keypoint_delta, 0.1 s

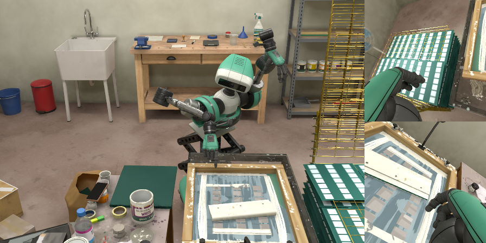R 149 1029 1645, 10 99 -4, -6 -3 -100, 57, tips 15 -5 125, 15 92 125, 6 44 74, -10 40 66, -21 39 59. L 471 698 1959, -11 99 12, -66 -16 73, 96, tips 15 12 123, 21 -106 124, 4 -106 125, -13 -107 122, -28 -104 102. Camera 1178, -1 44 90, 100 2 0

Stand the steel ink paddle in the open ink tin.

R500530500499500486501500514t500510496i500488486m500499500r500500500l500500500 L500500500
